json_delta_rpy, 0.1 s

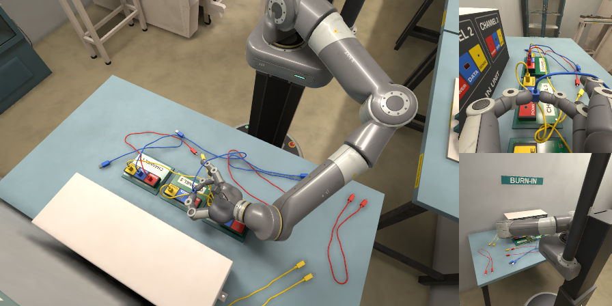R 575 -76 93, -6 -92 -39, -100 8 -2, 10, tips 0 -18 157, 30 94 176, 0 15 160, -30 95 176. Base. Camera 778 136 839, -44 -20 -87, -43 90 1

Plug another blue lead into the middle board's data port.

{"arm": {"position": {"x": 0.4, "y": -1.0, "z": -0.3}, "grip": 0.00, "thumb": {"thumb_x": 0.0, "thumb_y": -1.9, "thumb_z": 1.1}, "index": {"index_x": 0.0, "index_y": -1.2, "index_z": 0.2}, "middle": {"middle_x": 0.0, "middle_y": 5.0, "middle_z": 3.2}, "ring": {"ring_x": 0.0, "ring_y": 0.0, "ring_z": 1.0}}}
